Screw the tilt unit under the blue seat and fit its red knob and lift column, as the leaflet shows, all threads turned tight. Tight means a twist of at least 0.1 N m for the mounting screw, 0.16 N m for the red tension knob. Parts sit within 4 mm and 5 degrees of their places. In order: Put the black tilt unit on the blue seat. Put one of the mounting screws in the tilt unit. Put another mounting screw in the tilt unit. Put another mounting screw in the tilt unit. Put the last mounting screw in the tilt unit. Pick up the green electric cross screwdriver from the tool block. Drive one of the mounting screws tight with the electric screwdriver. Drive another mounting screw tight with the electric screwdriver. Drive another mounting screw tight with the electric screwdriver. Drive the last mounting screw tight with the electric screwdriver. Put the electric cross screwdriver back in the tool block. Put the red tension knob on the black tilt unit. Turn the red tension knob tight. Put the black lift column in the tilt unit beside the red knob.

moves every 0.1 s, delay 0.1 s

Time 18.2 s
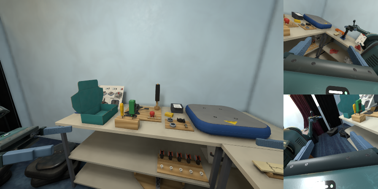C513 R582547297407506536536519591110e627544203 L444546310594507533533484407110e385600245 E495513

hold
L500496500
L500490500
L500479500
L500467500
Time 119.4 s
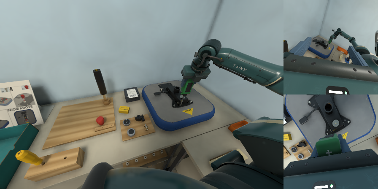C539 R566574362501594534600500498042e618542295 L423498293582507557557484420110e371561229 E479539

R546496512500512500500
R542499519500512500500
R533502526501511499500
R521503527501510499500
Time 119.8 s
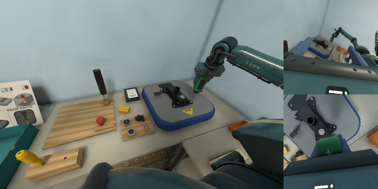C539 R586573368506594533598501479042e621541288 L423498293582507557557484420110e371561229 E479539

R510502522500507500500
R503501514
R500499506501501499500
hold
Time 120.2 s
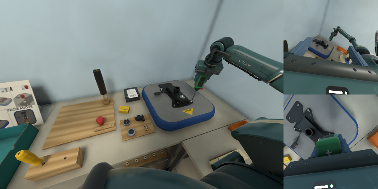C539 R590575377509594532596501471042e618542294 L423498293582507557558484420110e371561229 E479539

hold
hold
R500501500
R500503502
R501505503
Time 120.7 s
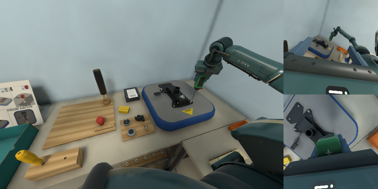C539 R590575377510594533596500471042e618542294 L423498293582507557557484420110e371561229 E479539

R500505501
R500505500
R500505499
R500505499
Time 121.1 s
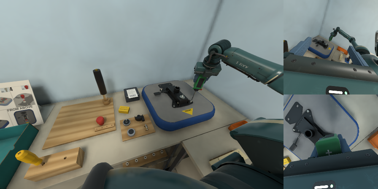C539 R590577378510594533596500471042e618542294 L423498293582507557557484420110e371561229 E479539

R500505500
R500505500
R500506500500500500500
hold
